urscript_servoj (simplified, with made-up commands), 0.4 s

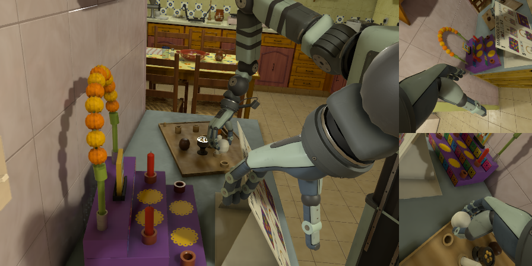R joints 138 56 -60 117 -47 -4 -75, 233 -443 109, -16 19 -97, 98 13 -14, 35, tips 12 15 104, 18 63 105, 3 63 105, -10 58 102. L joints 141 31 19 85 -1 -52 -79, 546 203 377, 0 0 -100, -28 96 0, 81, tips 13 10 103, 18 -89 104, 3 -89 105, -11 -90 102. Torso joints 821. Base. Camera 770 446 614, -41 -81 -41, -91 41 8
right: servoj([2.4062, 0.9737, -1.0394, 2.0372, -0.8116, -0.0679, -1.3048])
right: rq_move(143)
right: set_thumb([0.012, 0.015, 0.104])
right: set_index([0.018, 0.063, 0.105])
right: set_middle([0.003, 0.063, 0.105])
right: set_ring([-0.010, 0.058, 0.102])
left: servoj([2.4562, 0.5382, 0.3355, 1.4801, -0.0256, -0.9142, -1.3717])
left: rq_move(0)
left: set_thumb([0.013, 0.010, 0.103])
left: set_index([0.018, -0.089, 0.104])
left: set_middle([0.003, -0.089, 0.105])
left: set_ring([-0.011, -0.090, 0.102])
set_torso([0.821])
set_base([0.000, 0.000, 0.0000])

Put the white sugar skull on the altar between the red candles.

right: servoj([2.4580, 0.8233, -0.8700, 2.2106, -0.6554, 0.2170, -0.9560])
right: rq_move(190)
right: set_thumb([0.014, 0.026, 0.103])
right: set_index([0.017, 0.056, 0.104])
right: set_middle([0.003, 0.060, 0.104])
set_base([0.000, 0.000, 0.0004])
